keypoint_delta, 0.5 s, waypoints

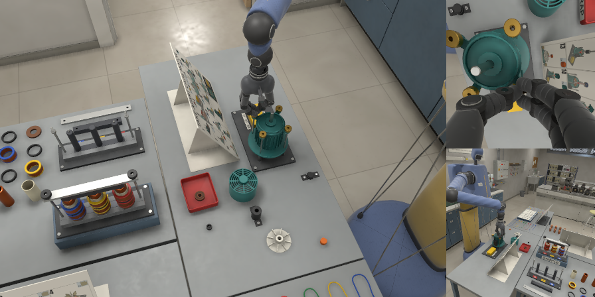R 113 1157 943, 1 100 1, -100 1 -5, 0, tips 0 -9 176, 15 3 175, -15 4 176. Base. Camera 1357, 0 83 56, 100 0 0

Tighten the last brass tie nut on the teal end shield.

R498501499498499493499499502t500510495i500497499m500497498 B500500500
